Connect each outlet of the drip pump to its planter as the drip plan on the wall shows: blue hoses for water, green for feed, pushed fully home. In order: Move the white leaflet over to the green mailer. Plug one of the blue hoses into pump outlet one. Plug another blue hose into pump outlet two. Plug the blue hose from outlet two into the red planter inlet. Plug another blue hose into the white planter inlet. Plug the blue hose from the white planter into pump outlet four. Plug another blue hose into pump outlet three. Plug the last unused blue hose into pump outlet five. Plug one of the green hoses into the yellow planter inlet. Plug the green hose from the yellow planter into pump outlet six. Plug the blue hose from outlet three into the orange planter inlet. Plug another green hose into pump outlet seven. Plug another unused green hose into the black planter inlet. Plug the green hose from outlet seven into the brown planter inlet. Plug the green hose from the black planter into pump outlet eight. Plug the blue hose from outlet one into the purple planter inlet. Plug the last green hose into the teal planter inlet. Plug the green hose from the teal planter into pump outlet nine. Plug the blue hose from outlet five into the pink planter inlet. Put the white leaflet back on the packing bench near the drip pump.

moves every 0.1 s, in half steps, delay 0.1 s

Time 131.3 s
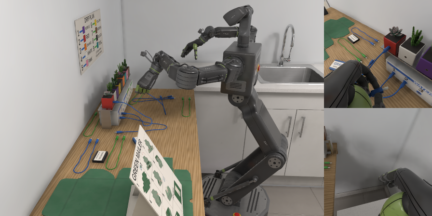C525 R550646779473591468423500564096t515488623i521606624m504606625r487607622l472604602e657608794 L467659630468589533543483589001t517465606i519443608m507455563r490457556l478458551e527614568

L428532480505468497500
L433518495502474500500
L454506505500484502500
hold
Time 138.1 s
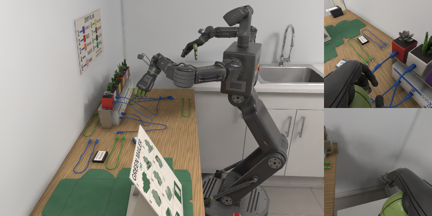C525 R550646779474591468423500564096t515488623i521606624m504606625r487607622l472604602e657608794 L473659628462590523543495590009t517470606i517435608m507456574r490460566l479461559e528614568

L573518559490542502500e495500505
L552520582494538501500
L534518595498532500500
L527518600500530498500
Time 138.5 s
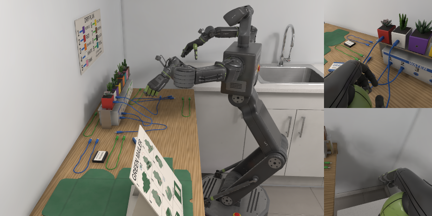C525 R550646779473591468423500564096t515488623i521606624m504606625r487607622l472604602e657608794 L485663644468590529567500575009t517470606i517435608m507456574r490460566l479461559e523614574

L527518600502532500500e460492567
L529518598502532500500
L528516596500530500500
L526518597500530500500
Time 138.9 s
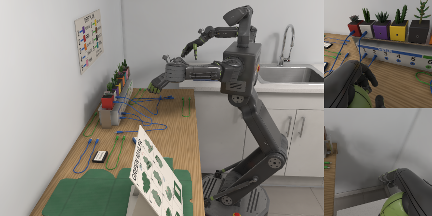C525 R550646779474591468423500564096t515488623i521606624m504606625r487607622l472604602e657608794 L491668666476590535582500557009t517470606i517435608m507456574r490460566l479461559e514613590

L526518597502530500500e474504574
L527518598502532500500e479506577
L526520597500532500500e482508574
L526524595500530500500e486512573
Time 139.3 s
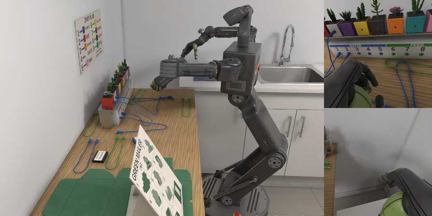C525 R550646779474591468423500564096t515488623i521606624m504606625r487607622l472604602e657608794 L497672689485591540593499536009t517470606i517435608m507456574r490460566l479461559e509615606

L525532589502528500500e492518572
L519556563502520501500e494536555
L510574533502512501500e496546534
L505552511
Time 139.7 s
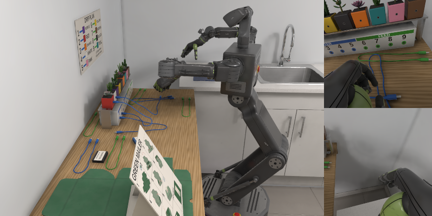C525 R550646779473591468423500564096t515488623i521606624m504606625r487607622l472604602e657608794 L502684703491590542598499522009t517470606i517435608m507456574r490460566l479461559e508621618

hold
L501502496500500500500
hold
L500500498t500502500i500499500
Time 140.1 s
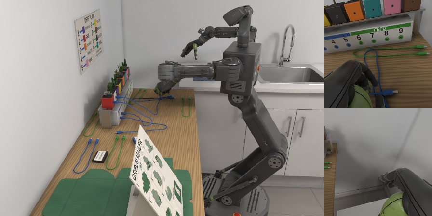C525 R550646779473591468423500564096t515488623i521606624m504606625r487607622l472604602e657608794 L502687704492590542598499521009t517470606i517435608m507456574r490460566l479461559e508623619

L491516512500496500500
L483534524500492500500
L487536522
L494530510500498500500
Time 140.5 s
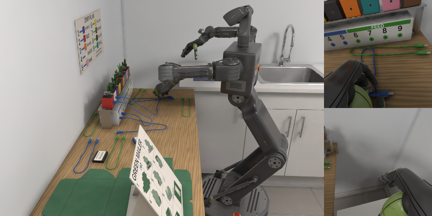C525 R550646779473591468423500564096t515488623i521606624m504606625r487607622l472604602e657608794 L499693708490590542597499524011t517472606i517434608m507456574r490460566l479461559e508627624

L498524499
L501522496e501510506
L501512498
hold
